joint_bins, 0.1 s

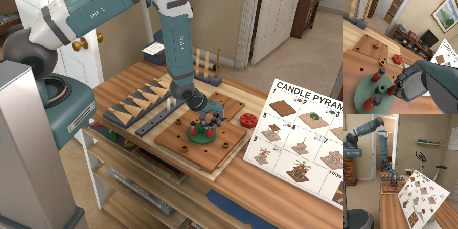R joints 45 57 117 -33 2, 428 -340 95, 4 -1 -100, 70 -72 4, 9, tips 14 33 124, 24 56 125, 6 57 125. Torso joints 810. Base. Camera -418 -545 843, 72 30 -63, 38 -92 -1

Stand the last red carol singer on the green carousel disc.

128 129 128 128 128 0 128 128 128 128 128 128 128 128 128 128 128 128 128
